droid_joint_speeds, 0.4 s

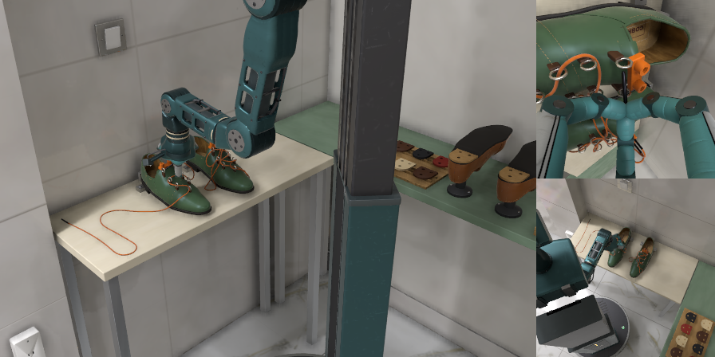R joints 47 7 91 1 -94 37, 334 -353 112, 11 -67 -74, 3 -74 67, 0, tips 0 -8 137, 7 4 137, -7 4 136. Torso joints 828. Base. Camera 148 1215 934, -4 -87 -49, -100 5 -1

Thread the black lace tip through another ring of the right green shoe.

[-0.12, 0.06, -0.14, -0.02, 0.06, 0.19, 1.00, 0.000, 0.000, 0.000, 0.000, 0.000, 0.000, 0.000, 0.000, 0.000, 0.000, 0.000, 0.000, 0.000]
